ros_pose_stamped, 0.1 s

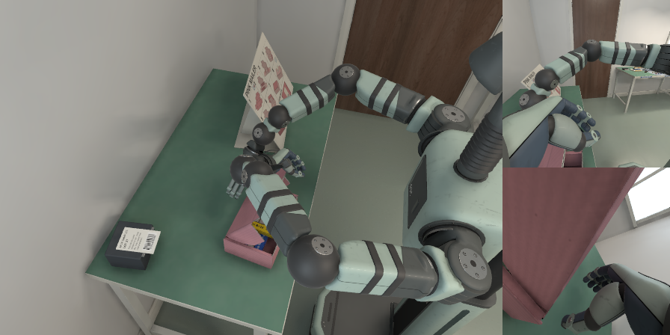R 603 -71 875, 25 -2 -97, 16 99 2, 60, tips 13 2 104, 17 75 105, 3 75 105, -11 76 102. L 414 -25 1077, -74 -15 -66, -20 98 0, 8, tips 13 -29 104, 17 -49 105, 3 -50 105, -10 -49 102. Base. Camera 364 620 1830, 18 -62 -76, -96 -28 0
right_pose: {position: {x: 0.6034, y: -0.0711, z: 0.8751}, orientation: {x: 0.083, y: 0.988, z: -0.001, w: 0.128}}
right_gripper: {position: 0.0603}
right_thumb: {thumb_x: 0.0130, thumb_y: 0.0025, thumb_z: 0.1044}
right_index: {index_x: 0.0175, index_y: 0.0753, index_z: 0.1054}
right_middle: {middle_x: 0.0032, middle_y: 0.0755, middle_z: 0.1051}
right_ring: {ring_x: -0.0107, ring_y: 0.0758, ring_z: 0.1022}
left_pose: {position: {x: 0.4141, y: -0.0251, z: 1.0772}, orientation: {x: 0.094, y: -0.905, z: 0.043, w: 0.413}}
left_gripper: {position: 0.0079}
left_thumb: {thumb_x: 0.0127, thumb_y: -0.0285, thumb_z: 0.1044}
left_index: {index_x: 0.0174, index_y: -0.0485, index_z: 0.1055}
left_middle: {middle_x: 0.0033, middle_y: -0.0495, middle_z: 0.1051}
left_ring: {ring_x: -0.0102, ring_y: -0.0487, ring_z: 0.1024}
base: {forward: 0.0000, left: 0.0000, turn_left: 0.000}

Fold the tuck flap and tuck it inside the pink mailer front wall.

right_pose: {position: {x: 0.5956, y: -0.0701, z: 0.8581}, orientation: {x: 0.082, y: 0.988, z: -0.002, w: 0.129}}
right_thumb: {thumb_x: 0.0128, thumb_y: 0.0022, thumb_z: 0.1044}
right_index: {index_x: 0.0174, index_y: 0.0755, index_z: 0.1054}
right_middle: {middle_x: 0.0033, middle_y: 0.0758, middle_z: 0.1049}
right_ring: {ring_x: -0.0106, ring_y: 0.0760, ring_z: 0.1022}
left_pose: {position: {x: 0.4168, y: -0.0253, z: 1.0714}, orientation: {x: 0.095, y: -0.904, z: 0.040, w: 0.416}}
left_gripper: {position: 0.0000}
left_thumb: {thumb_x: 0.0126, thumb_y: -0.0325, thumb_z: 0.1044}
left_index: {index_x: 0.0174, index_y: -0.0430, index_z: 0.1054}
left_middle: {middle_x: 0.0033, middle_y: -0.0445, middle_z: 0.1051}
left_ring: {ring_x: -0.0103, ring_y: -0.0436, ring_z: 0.1023}
base: {forward: 0.0001, left: -0.0001, turn_left: 0.000}
